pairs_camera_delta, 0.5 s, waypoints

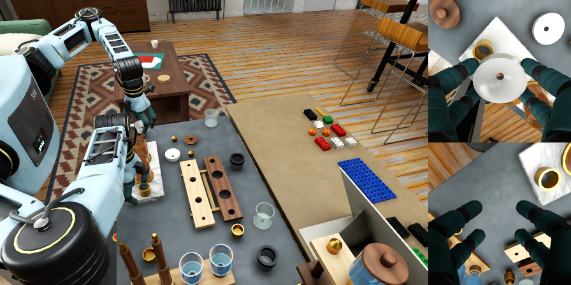R -223 134 716, -2 75 67, 27 -64 72, 35, tips 19 -26 131, 19 25 131, -19 26 131, -19 -25 131. L -261 -62 938, -2 74 67, 86 35 -36, 42, tips 19 29 131, 19 -29 131, -19 -28 131, -19 28 130. Base. Camera 731, 2 -75 -67

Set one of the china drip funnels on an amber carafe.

R: position x=+0 y=+0 z=+0 rotation rx=-0.3 ry=-0.1 rz=-0.1 grip=+1 thumb thumb_x=+0 thumb_y=+1 thumb_z=-1 index index_x=+0 index_y=+1 index_z=+0 middle middle_x=+0 middle_y=+0 middle_z=+0 ring ring_x=+0 ring_y=-1 ring_z=+0 | L: position x=-10 y=+42 z=-30 rotation rx=-0.4 ry=+0.1 rz=+0.0 grip=-15 thumb thumb_x=-1 thumb_y=-7 thumb_z=-1 index index_x=+0 index_y=+14 index_z=-3 middle middle_x=+1 middle_y=+12 middle_z=-3 ring ring_x=+1 ring_y=-12 ring_z=-2 | base forward=+1 left=-1 turn_left=+0.0
